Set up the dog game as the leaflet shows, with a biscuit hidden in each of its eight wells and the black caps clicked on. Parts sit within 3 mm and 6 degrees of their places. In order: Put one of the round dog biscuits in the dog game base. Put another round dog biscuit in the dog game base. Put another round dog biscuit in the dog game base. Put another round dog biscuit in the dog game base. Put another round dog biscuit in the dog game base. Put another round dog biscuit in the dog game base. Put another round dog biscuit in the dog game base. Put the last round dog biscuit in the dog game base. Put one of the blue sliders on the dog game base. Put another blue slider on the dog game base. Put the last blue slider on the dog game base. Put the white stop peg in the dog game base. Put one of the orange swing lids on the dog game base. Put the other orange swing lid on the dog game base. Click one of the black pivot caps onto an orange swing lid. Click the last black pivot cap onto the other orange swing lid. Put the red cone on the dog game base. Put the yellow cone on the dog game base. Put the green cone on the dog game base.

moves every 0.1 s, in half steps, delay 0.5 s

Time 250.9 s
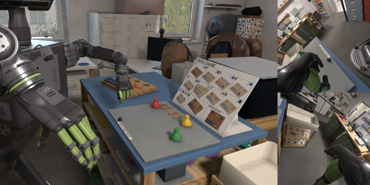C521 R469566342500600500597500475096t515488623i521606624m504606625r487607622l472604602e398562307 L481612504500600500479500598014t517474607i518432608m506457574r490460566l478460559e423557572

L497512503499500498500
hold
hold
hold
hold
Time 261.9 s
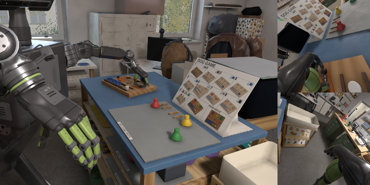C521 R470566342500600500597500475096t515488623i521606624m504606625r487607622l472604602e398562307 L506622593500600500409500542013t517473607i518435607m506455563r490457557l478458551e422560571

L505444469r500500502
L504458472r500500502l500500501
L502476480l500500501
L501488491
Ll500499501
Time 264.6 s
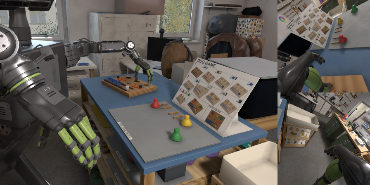C521 R469566342500600500597500475096t515488623i521606624m504606625r487607622l472604602e398562307 L510605578500600500408499540068t515493625i524409625m506410625r490460566l478461559e418557572

L531500404498492501500t500497500i500504500m500503500r500500499l501500500
L529504411500490500500t500490498i500506499m500506499l501500499
L525510425500492500500t501480494i499513497m500512497r500500497l500500497
L515516453t500495499i500503499m500503499r500499500l500501500
L505520482500498500500t499509502i500496501m500496501r500500501l500500502
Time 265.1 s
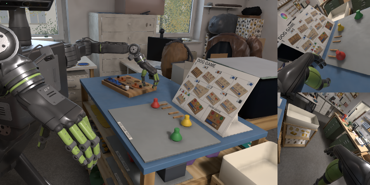C521 R470566342500600500597500475096t515488623i521606624m504606625r487607622l472604602e398563307 L520605551500600500405500532036t515479625i524428626m506427625r490460566l478461559e425555571

L499514496r500500502l500500502
hold
hold
hold
L501508497
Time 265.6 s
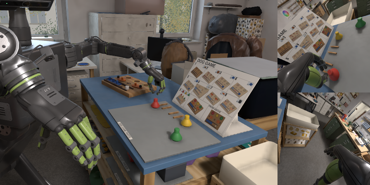C521 R470566341500600500597500475096t515488623i521606624m504606625r487607622l472604602e398563307 L526608533499600500404499527014t516465622i523436624m506435623r490459564l479461558e435553570

L504518499
L504526499
L504530499
L502526499
L500516500
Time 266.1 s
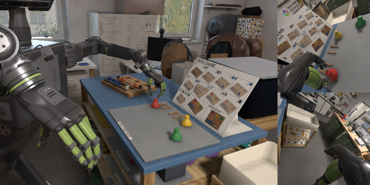C521 R470566342500600500597500475096t515488623i521606624m504606625r487607622l472604602e398563307 L526609533500600500404500526030t514476624i523431625m506430625r490460566l478461559e435553570

hold
hold
Lt501494500i500505500m500504500
hold
Li500505500m500504500
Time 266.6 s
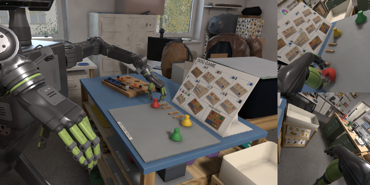C521 R470566342500600500597500475096t515488623i521606624m504606625r487607622l472604602e398562307 L528617532500600500404500526031t514476624i523431625m506430625r490460566l478461559e437553570

Lt500496500i500505500m500504500
Lt500496500i500505500m500504500
Lt500496500i500505500m500504500
Lt500501500i500500499m500505500
Lt500497499i500502499m500501500
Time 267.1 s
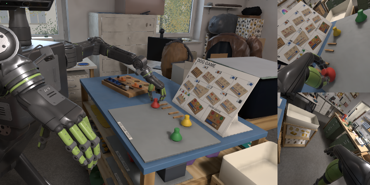C521 R470566342500600500597500475096t515488623i521606624m504606625r487607622l472604602e398562307 L527617532500600500404500526023t515472624i523435625m506433625r490460566l478461559e437553570

Lt501492498i500504499m500501499r500500499l501500499
Lt501490497r500500497l501500497
Li499504499m500502499
Lt500492498i499505499m500503499r500500497l501500497
Lr500500497l500500498
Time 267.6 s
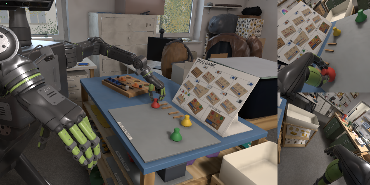C521 R470566342500600500597500475096t515488623i521606624m504606625r487607622l472604602e398563307 L528617532500600500404500526017t515471625i524439625m506439626r490460566l478461559e437553570

Lm500504498l500500498
Lt501492498i499505498r500500497l500500498
Lt502492498l501499498
Lt502491498m500503499r500499497
L499488498l500499498
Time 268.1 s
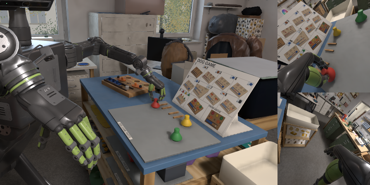C521 R470566342500600500597500475096t515488623i521606624m504606625r487607622l472604602e398563307 L527617532500600500404500526015t515468624i524439626m506437625r490460562l479461556e437553570

L499466498
L495442510499496498500r499499498l500499499
L488422529500490500500i499506499m500504499l500499499
L477428553500480500500i499506498r500499499
L466458578500470500500t501490497r500498499e445512505
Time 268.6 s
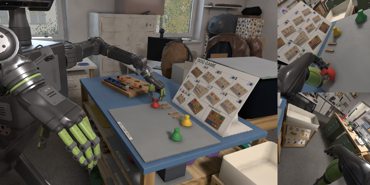C521 R470566342500600500597500475096t515488623i521606624m504606625r487607622l472604602e398563307 L527617532500600500404500526015t515469624i524440625m506438625r490459558l479460553e437553570

L461484596500464500500i498506498e437518505
L460494601500462500500
L461498602501462502500t502490497m499504498
L462498600501462502500
L460498599500462500500
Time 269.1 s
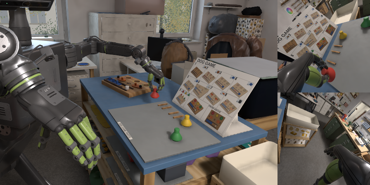C521 R470566341500600500597500475096t515488623i521606624m504606625r487607622l472604602e398563307 L524601541500600500401500515014t515468624i524440626m507438625r490458556l478459551e427554571

L460498599502462499500
L460498601502462499500e472506496
L462498600500462500500e478510496
L462498600500462500500
L462498598503462501500
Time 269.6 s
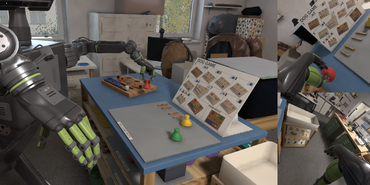C521 R470566342500600500597500475096t515488623i521606624m504606625r487607622l472604602e398562307 L513601569500600499402500479014t516468624i524439626m506438625r490457556l478459551e413556571

L462498598503462501500
L462498598500462500500
L462498600500462500500
L462498600502464499500e513500502
L464498597503464501500e524506503
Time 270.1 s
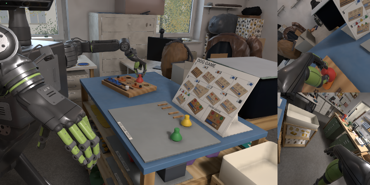C521 R469566342500600500597500475096t515488623i521606624m504606625r487607622l472604602e398562307 L502601597500600499416500445014t516468624i524439626m506438625r490457556l478459551e407557570

L462498598503462501500t500490498i499507498e531498505
L464506593502464499500e535496504
L468522584502466499500
L479530559502476499500
L491534526503490501500
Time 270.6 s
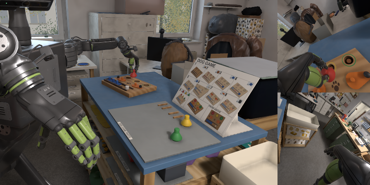C521 R469566342500600500597500475096t515488623i521606624m504606625r487607622l472604602e398562307 L491601625500600499441500419014t516468624i524439626m506438625r490457556l478459551e409557571

L499526503
L501510496
hold
hold
hold
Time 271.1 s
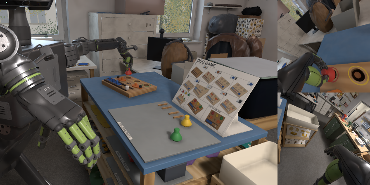C521 R469566342500600500597500475096t515488623i521606624m504606625r487607622l472604602e398562307 L483606646501600499465499406014t515468625i524440626m506438625r490457556l478459551e417556572

hold
hold
L501498497
hold
L501496497
hold
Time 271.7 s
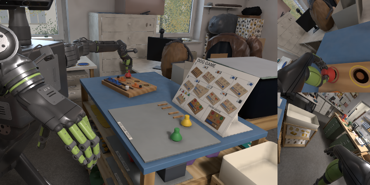C521 R469566342500600500597500475096t515488623i521606624m504606625r487607622l472604602e398562307 L483609646500600500466500406014t515468625i524440626m506438625r490457556l478459551e418556572

hold
L504502499
L506506500
L504508499
L501508497
L499504498500512500500
L499502498500524500500
L499502498500528500500
L501502497500528500500
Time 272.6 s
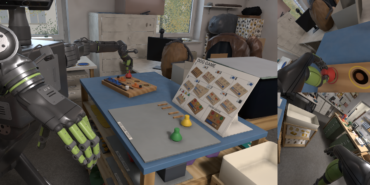C521 R469566342500600500597500475096t515488623i521606624m504606625r487607622l472604602e398562307 L483611647500600500466500406014t515468625i524440626m506438625r490457556l478459551e419556572

L499504498499522498500
L499504498501514497500
L499502498502506499500t502490497i499507497m500503499
hold
hold
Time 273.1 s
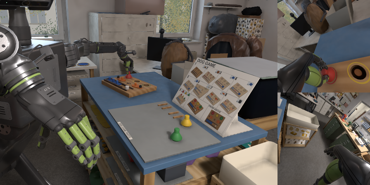C521 R469566342500600500597500475096t515488623i521606624m504606625r487607622l472604602e398562307 L484613646500600500450500413014t515468625i524440626m506438625r490457556l478459551e419558572

hold
Lt502492498i499505499m500502500
Lt501497500i500502500m500501500
Lt500501500i500499500m500499500
Lt500503500i500497500m500497500
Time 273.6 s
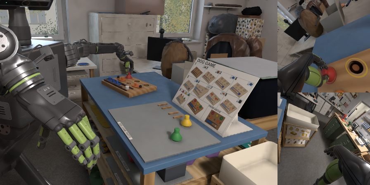C521 R469566342500600500597500475096t515488623i521606624m504606625r487607622l472604602e398562307 L483614646500600500443500418014t515468625i524440625m506438625r490457556l478459551e418559571

Lt500505500i500495500m500495500
Lt500507500i500492500m500493500r500502504l500500503
Lt500504500m500496500r500501503l500501503
Lr500502507l501502506
Lr500501504l500501503
Lr500500504l500500503
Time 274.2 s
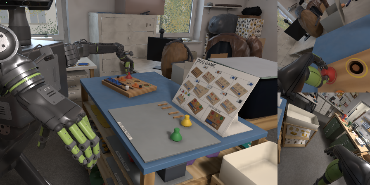C521 R469566342500600500597500475096t515488623i521606624m504606625r487607622l472604602e398562307 L484614646500600500443500418019t515471625i524438625m506436625r490457556l478459551e418559571

L499494498r500500502l500500502
L500478494500502500500r500501503
L504464486500504500500r500500502
L519464454500510500500r500500502l500500501
L536474422501516502500r500500501
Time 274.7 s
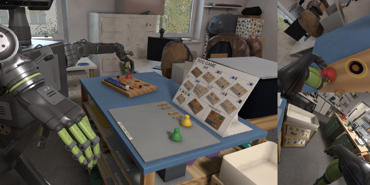C521 R469566342500600500597500475096t515488623i521606624m504606625r487607622l472604602e398562307 L484614646500600500443500418030t515476625i524431625m506431625r490459563l478460556e418559571

L543486405501520502500
L546494400498520501500l501501501e480508498
L546498400498522501500e487508498
L547500401498522501500
L547498401498522501500
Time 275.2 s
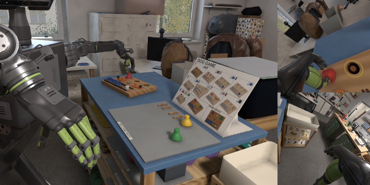C521 R469566342500600500597500475096t515488623i521606624m504606625r487607622l472604602e398562307 L487607640501600500438501421030t515476625i524431625m506431625r490459566l478460559e413557571

L546498400498522501500
L544498400500520500500
L545498402500520500500
L545498402498522501500e526500502
L547498401497522499500e534504502
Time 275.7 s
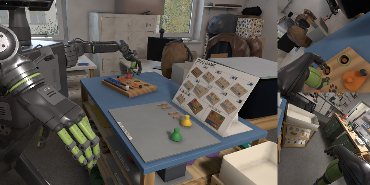C521 R469566342500600500597500475096t515488623i521606624m504606625r487607622l472604602e398562307 L499607613500600500424500435030t515476625i524431625m506431625r490460566l479461560e410557571

L547498401499522498500
L545498402500522500500
L544498400500520500500
L545498402500520500500
L545498402498522501500
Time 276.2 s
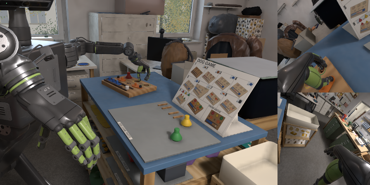C521 R469566342500600500597500475096t515488623i521606624m504606625r487607622l472604602e398563307 L512607586500600500412500452030t515476625i524431625m506431625r490460566l479461560e416556572

L545498402498522501500
L545498402500520500500
L545498402500520500500
L545498402499522498500
L545498402499522498500
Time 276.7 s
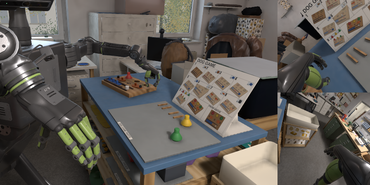C521 R470566342500600500597500475096t515488623i521606624m504606625r487607622l472604602e398563307 L524607562500600501405500468030t515476625i524431625m506431625r490460566l479461560e426555571

L545496402500520500500
Re500500500 L545496402500520500500e575488464
L543498403499522498500e572486461
L543496403499522498500e570488455
L543498403500520500500
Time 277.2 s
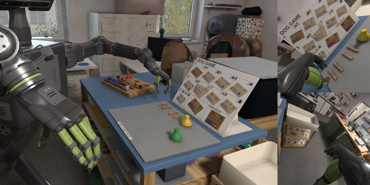C521 R470566342500600500597500475096t515488623i521606624m504606625r487607622l472604602e398563307 L538607532500600500400500490030t515476625i524431625m506431625r490460566l479461560e449552566

L543496405499520498500
L539500410499520498500
L536502420500518500500
L524508444500512500500
L512512471499506498500
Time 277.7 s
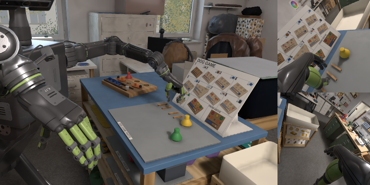C521 R470566341500600500597500475096t515488623i521606624m504606625r487607622l472604602e398563307 L551607505500600500401500511030t515476625i524431625m506431625r490460566l479461560e470549554

L503508491
hold
hold
L498498501
hold
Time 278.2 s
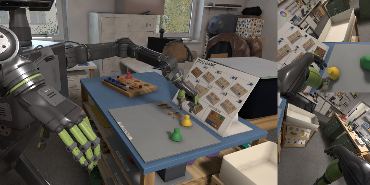C521 R470567341500600500597500475096t515488623i521606624m504606625r487607622l472604602e398563307 L561608485499600501403499526030t515476625i524431625m506431625r490460566l479461560e482550542

hold
L496498501
L494498502
L495498504
hold
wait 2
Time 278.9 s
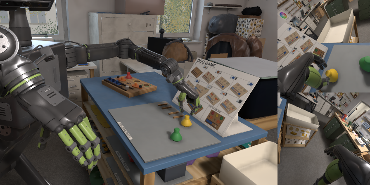C521 R470566341500600500597500475096t515488623i521606624m504606625r487607622l472604602e398563307 L561609484500600500403500526030t515476625i524431625m506431625r490460566l479461560e482550542

L502508499
L504518501
L504526501
L502530499
L500524500e506504494
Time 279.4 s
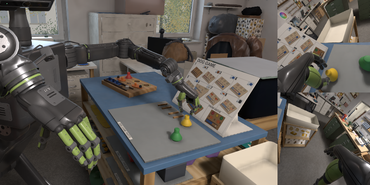C521 R470566341500600500597500475096t515488623i521606624m504606625r487607622l472604602e398563307 L561609484500600500403500526030t515476625i524431625m506431625r490460566l479461560e481551542

L498514501
L498504501
hold
hold
Lt500493500i500505500m501505500
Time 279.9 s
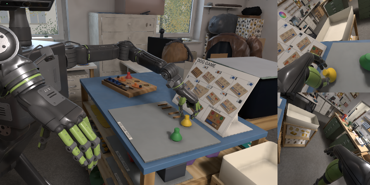C521 R470566341500600500597500475096t515488623i521606624m504606625r487607622l472604602e398563307 L562616484500600500403500526030t515476625i524431625m506431625r490460566l479461560e483553541

hold
Lt500493500i500505500m500505500
Lt500494500i499505500m500505500
Lt500494500i500505500m500505500
Lt500499499i500505500m500500499
Lt501494498i500502499m500503498r500500499
